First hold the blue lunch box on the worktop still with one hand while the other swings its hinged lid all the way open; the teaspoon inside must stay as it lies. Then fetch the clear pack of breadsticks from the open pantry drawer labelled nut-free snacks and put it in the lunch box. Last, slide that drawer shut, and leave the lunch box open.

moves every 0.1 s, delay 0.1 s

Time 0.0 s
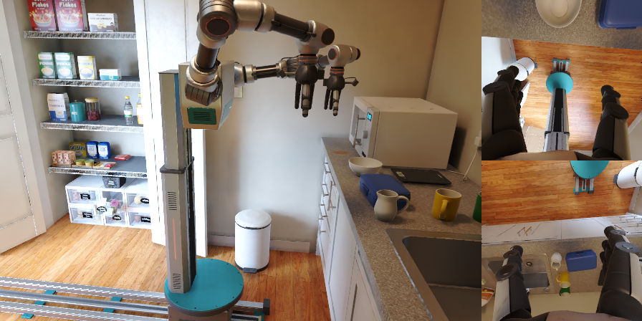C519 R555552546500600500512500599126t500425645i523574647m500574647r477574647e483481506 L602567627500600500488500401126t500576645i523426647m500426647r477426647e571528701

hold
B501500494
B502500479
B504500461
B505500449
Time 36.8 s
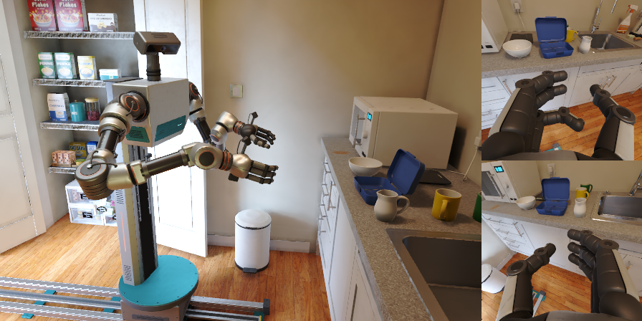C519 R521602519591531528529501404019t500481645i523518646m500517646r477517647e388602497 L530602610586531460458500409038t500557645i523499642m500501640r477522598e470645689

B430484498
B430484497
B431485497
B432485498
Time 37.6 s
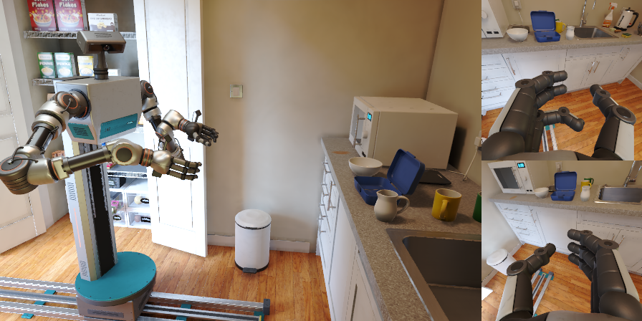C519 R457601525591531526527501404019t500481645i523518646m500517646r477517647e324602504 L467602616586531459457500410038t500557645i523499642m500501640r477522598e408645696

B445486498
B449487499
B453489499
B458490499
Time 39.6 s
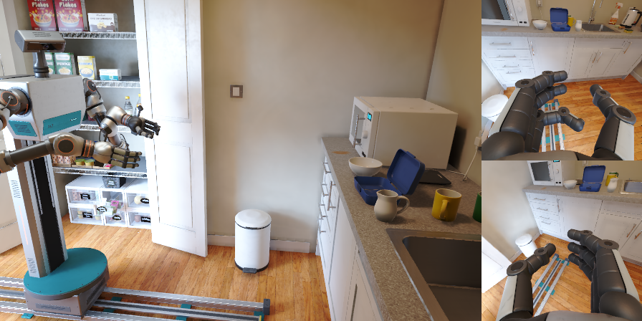C519 R401602555586531539541501409019t500481645i523518646m500517646r477518647e268602514 L398603647591531472470500405038t500557645i523499642m500501640r477522598e327645715

B434495549
B433498550
B432501551
B433503551
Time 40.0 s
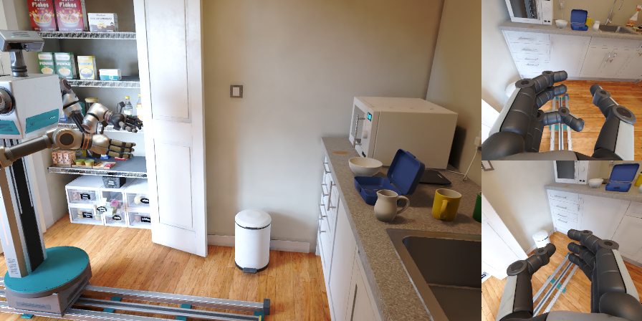C519 R386602583579531552555501416019t500481645i523518646m500517646r477518647e262602522 L369602673594531486485500401038t500557645i523499642m500501640r477522598e290645729

B435505549
B439508546
B443510543
B449510540
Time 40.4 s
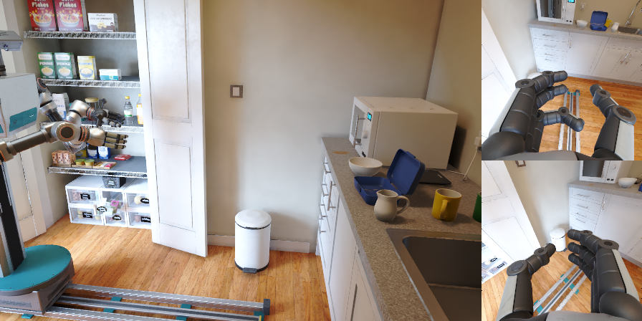C519 R368601612571531563566501425019t500481645i523518646m500517646r477518647e255602533 L338602699595531500500500400038t500557645i523499642m500501640r477522598e252645742

B455510535
B463510530
B470509524
B478507518
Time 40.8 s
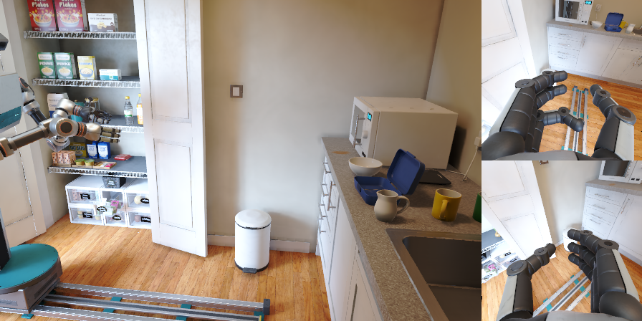C519 R355601633564531570574501432019t500481645i523518646m500517646r477518647e249602543 L316602716595530510510500401038t500557645i523499642m500501640r477522598e223645751

B486505511
B495502505
hold
hold
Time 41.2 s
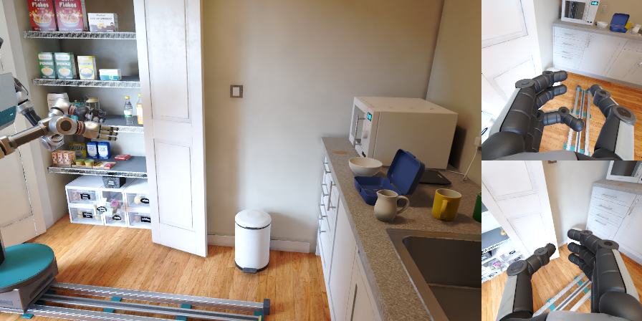C519 R350601639562531572576501435019t500481645i523518646m500517646r477518647e247602547 L309602721594531513513500401038t500557645i523499642m500501640r477522598e213645753

hold
hold
hold
hold
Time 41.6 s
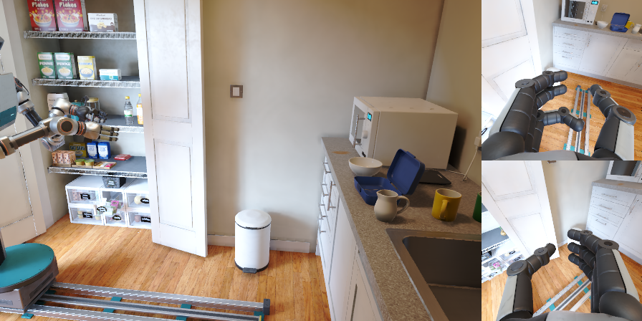C519 R351601639562531572576501435019t500481645i523518646m500517646r477518647e248602547 L310602721594531513513500401038t500557645i523499642m500501640r477522598e213645753

hold
hold
R500501500 L500501500
R500504500e500504500 L500504500e500504500
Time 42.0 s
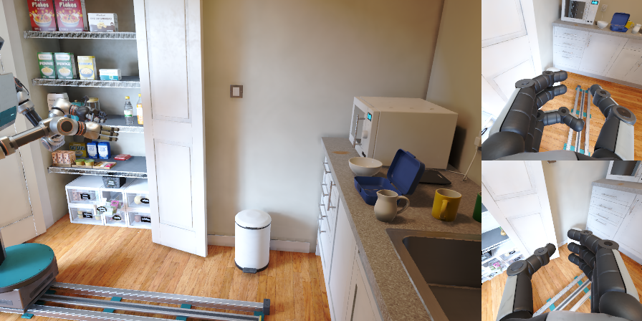C519 R351602639562531572576501435019t500481645i523518646m500517646r477518647e248602547 L310602721594531513513500401038t500557645i523499642m500501640r477522598e213645753

R500508500e500508500 L500508500e500508500
R500511500e500512500 L500511500e501512500
R500513500e500514500 L500513500e501514500
R500516500e500517500 L500516500e501517500
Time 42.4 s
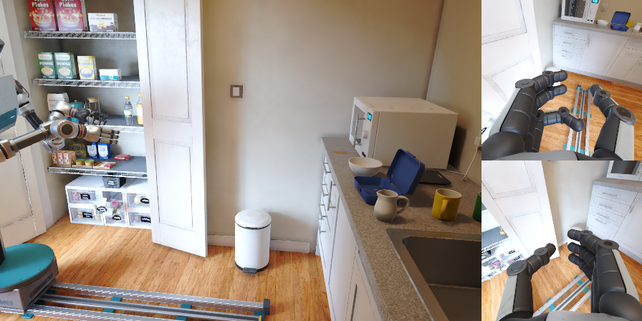C519 R351606639562531572576501435019t500481645i523518646m500517646r477518647e247605547 L310607721594531513513500401038t500557645i523499642m500501640r477522598e213648753

R500519500e500519500 L500519500e500520500
R500523500e500521500 L500523500e498522500
R500525500e499522500 L500525500e496522500
R500525500e499522501 L500525500e496521501
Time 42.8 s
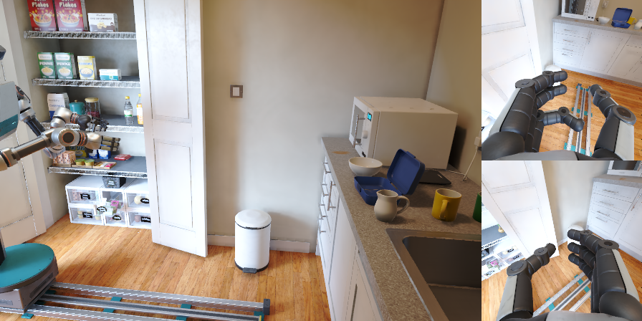C519 R351615639562531572576501435019t500481645i523518646m500517646r477518647e247613547 L310616721594531513513500401038t500557645i523499642m500501640r477522598e213657753

R500521500e500520500 L500521500e499520501
R500519500e500520500 L500518500e501520500
R500518500e500520500 L500518500e501520499
R500519500e500520500 L500519500e501520500
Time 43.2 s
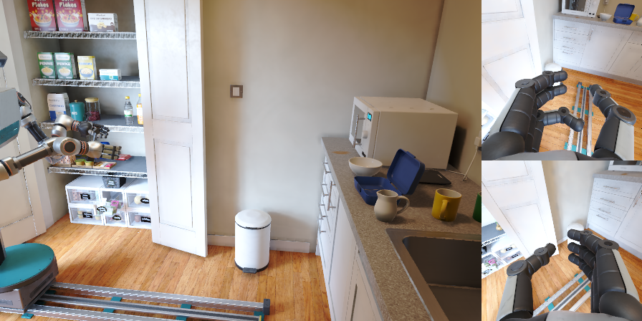C519 R351625639562531572576501435019t500481645i523518646m500517646r477518647e247623547 L310625721594531513513500401038t500557645i523499642m500501640r477522598e212666754

R500520500e500520500 L500520500e500520500
R500521500e500520500 L500521500e499520500
R500520500e500520500 L500520500e500520500
R500520500e500520500 L500520500e500520500
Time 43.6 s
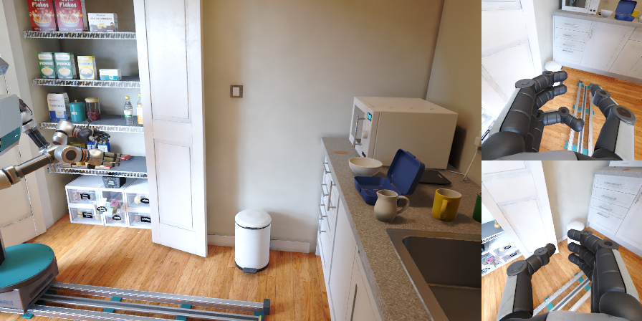C519 R351634639562531572576501435019t500481645i523518646m500517646r477518647e247631547 L310635721594531513513500401038t500557645i523499642m500501640r477522598e212675754

R500520500e500520500 L500520500e500520500
R500519500e500520500 L500519500e501520500
R500520500e500520500 L500521500e500520500
R500521500e500520500 L500521500e500520500
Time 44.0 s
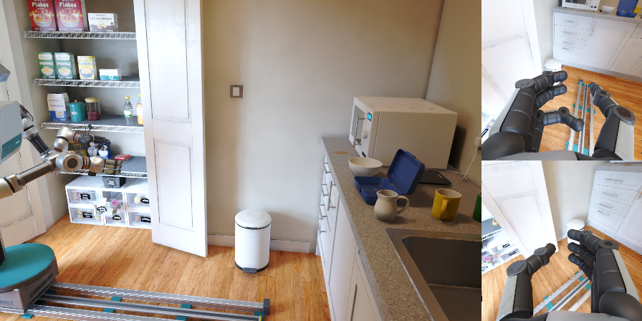C519 R351642639562531572576501435019t500481645i523518646m500517646r477518647e247640547 L310643721594531513513500401038t500557645i523499642m500501640r477522598e212684754

R500520500e500520500 L500520500e501520500
R500519500e500520500 L500519500e501520499
R500521500e500520500 L500520500e500520499
R500521500e500520500 L500521500e500520500
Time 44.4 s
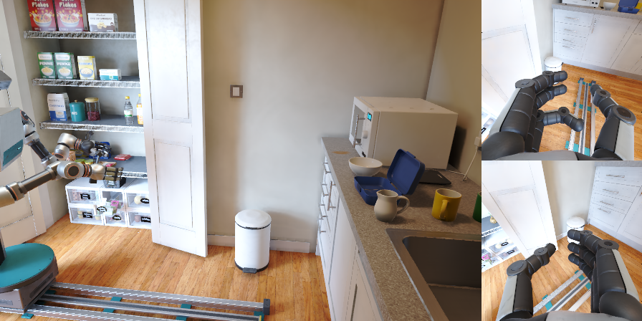C519 R351652639562531572576501435019t500481645i523518646m500517646r477518647e247649547 L310652721594531513513500401038t500557645i523499642m500501640r477522598e212693754

R500520500e500520500 L500520500e500520500
R500519500e500520500 L500519500e501520500
R500520500e500521500 L500520500e500520500
R500520500e500520500 L500521500e500520500
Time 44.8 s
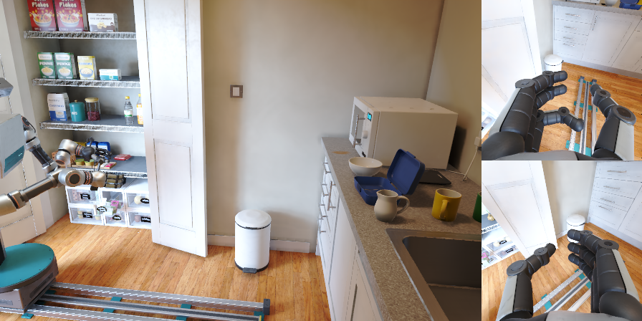C519 R351661639562531572576501435019t500481645i523518646m500517646r477518647e247658547 L310661721594531513513500401038t500557645i523499642m500501640r477522598e212702754

R500520500e500520500 L500520500e501520500
R500520500e500521500 L500520500e501520500
R500521500e500521500 L500521500e500521500
R500521500e500521500 L500521500e500521499
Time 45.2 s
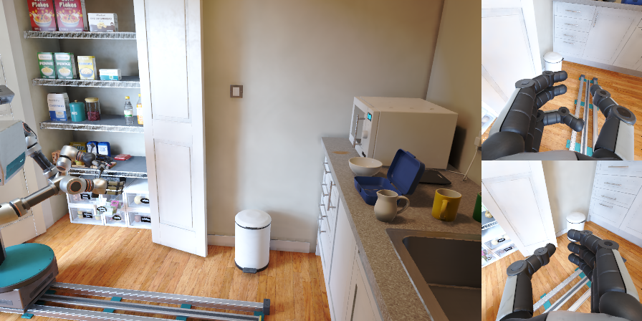C519 R351670639562531572576501435019t500481645i523518646m500517646r477518647e247668547 L310671721594531513513500401038t500557645i523499642m500501640r477522598e212711754

R500521500e500521500 L500521500e500521499
R500520500e500521500 L500520500e500520500
R500520500e500520500 L500520500e500520500
R500521500e500520500 L500520500e500520500
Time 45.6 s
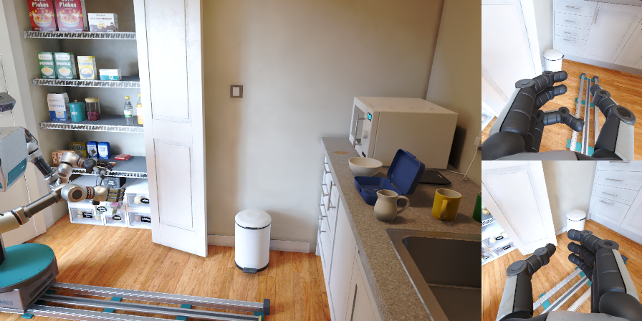C519 R351679639562531572576501435019t500481645i523518646m500517646r477518647e247677547 L310680721594531513513500401038t500557645i523499642m500501640r477522598e212721754

R500520500e500520500 L500520500e501520500
R500520500e500520500 L500520500e500520500
R500519500e500520500 L500520500e500520500
R500520500e500520500 L500520500e500520500
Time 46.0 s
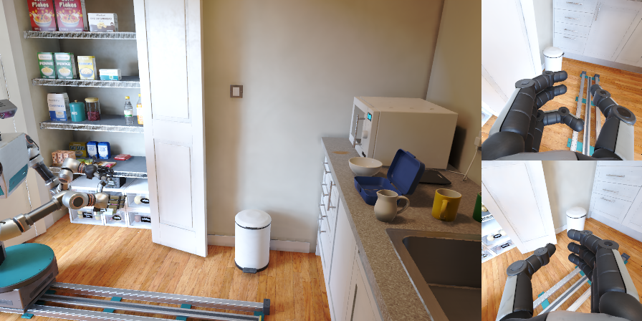C519 R351688639562531572576501435019t500481645i523518646m500517646r477518647e247686547 L310689721594531513513500401038t500557645i523499642m500501640r477522598e212729754

R500521500e500520500 L500520500e500520500
R500520500e500520500 L500520500e500520500
R500518500e501519500 L500518500e502519499
R500514500e501518500 L500515500e504518499
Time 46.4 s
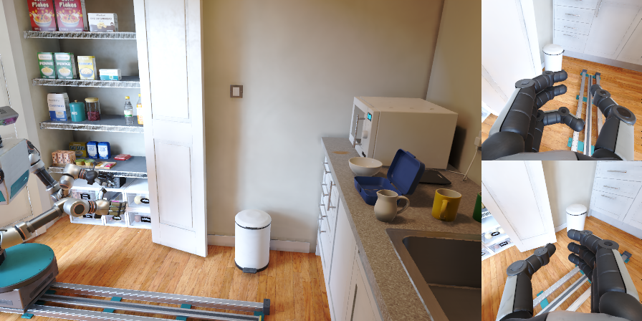C519 R351697639562531572576501435019t500481645i523518646m500517646r477518647e247695547 L310698721594531513513500401038t500557645i523499642m500501640r477522598e212738754

R500511500e501515500 L500511500e504515499
R500508500e501510500 L500508500e502510499
R500505500 L500505500e500505500
R500503500 L500503500
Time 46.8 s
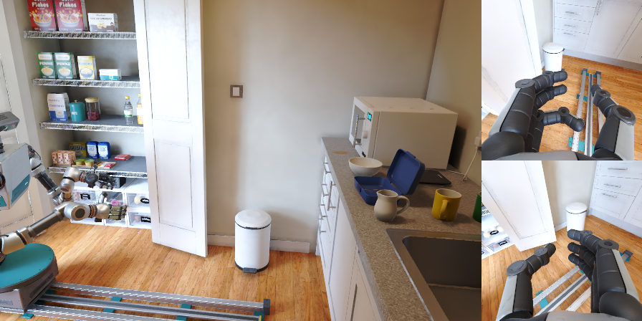C519 R351701639562531572576501435019t500481645i523518646m500517646r477518647e248701547 L310702721594531513513500401038t500557645i523499642m500501640r477522598e213745753

hold
hold
hold
R500501500 L500501500
R500506500e500506500 L500506500e500506500
